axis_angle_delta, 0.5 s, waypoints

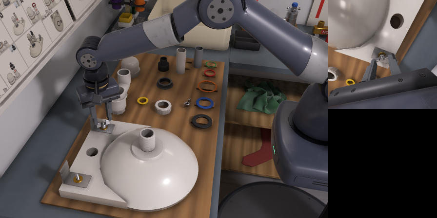R 681 77 842, 0 0 -100, 77 63 0, 33. Base. Camera 364 744 1494, 14 -75 -65, -98 -21 2

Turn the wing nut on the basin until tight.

position: 0.0 0.0 -0.6; rotation: 0.00 0.00 1.00 45.2
base: 0.0 0.0 0.0
